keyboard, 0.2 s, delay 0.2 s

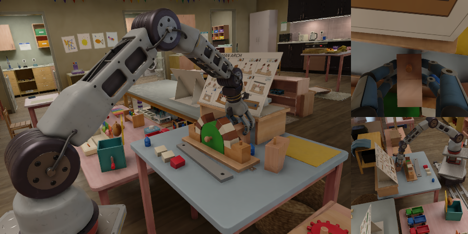R 256 388 942, 23 95 20, 65 0 -76, 41, tips 18 -29 146, 18 28 146, -18 28 146, -18 -29 146. Base. Camera 472, -3 31 95, 100 9 0

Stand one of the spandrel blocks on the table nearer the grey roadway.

> d20 r10 s32 k1 q6 x15
